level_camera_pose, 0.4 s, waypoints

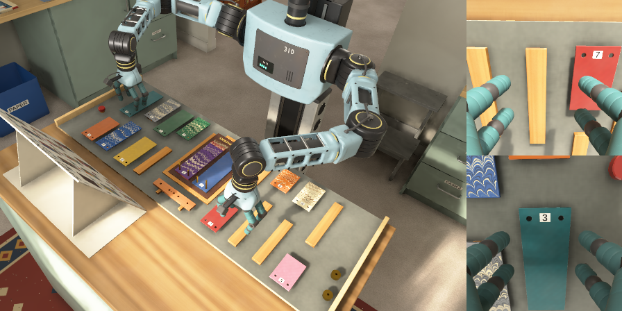R -308 804 1044, 0 100 0, -78 0 63, 64, tips 19 -40 131, 19 40 131, -19 40 131, -19 -40 131. L 66 778 545, 0 100 0, -78 0 62, 63, tips 19 40 131, 19 -39 131, -19 -39 131, -19 39 131. Base. Camera 862, 5 71 70, 100 -6 0
R423701511500600500422500563064t500500500i500500500m500500500r500500500 L517695386500600500422500562063t500500500i500500500m500500500r500500500 B500500500

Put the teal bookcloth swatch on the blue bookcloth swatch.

R423708512500600500422500562064
